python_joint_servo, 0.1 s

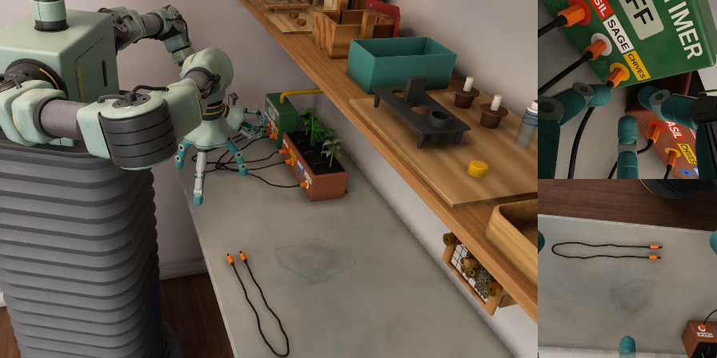R joints 107 35 -96 124 -109 103 146, 385 -121 1151, 0 0 -100, 0 100 0, 142, tips 0 -82 147, 71 41 147, -71 41 147. L joints 41 80 -103 97 -23 -57 -22, 417 609 887, 80 36 -47, 44 19 88, 26, tips 0 19 146, 20 -13 147, -17 -10 147. Torso joints 490. Base. Camera 581 -1016 1765, -6 83 -56, 99 12 7
right.servo_j([1.864, 0.606, -1.675, 2.173, -1.897, 1.796, 2.554])
right.gripper.move(0.142)
right.move_thumb(0.000, -0.082, 0.147)
right.move_index(0.071, 0.041, 0.147)
right.move_middle(-0.071, 0.041, 0.147)
left.servo_j([0.721, 1.403, -1.794, 1.696, -0.396, -0.998, -0.377])
left.gripper.move(0.026)
left.move_thumb(0.000, 0.019, 0.146)
left.move_index(0.020, -0.013, 0.147)
left.move_middle(-0.017, -0.010, 0.147)
torso.move(0.490)
base.move(0.000, 0.000, 0.000)

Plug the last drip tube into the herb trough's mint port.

right.servo_j([1.863, 0.606, -1.676, 2.170, -1.898, 1.796, 2.551])
left.servo_j([0.837, 1.501, -1.780, 1.859, -0.092, -0.846, -0.748])
left.gripper.move(0.024)
left.move_index(0.018, -0.010, 0.147)
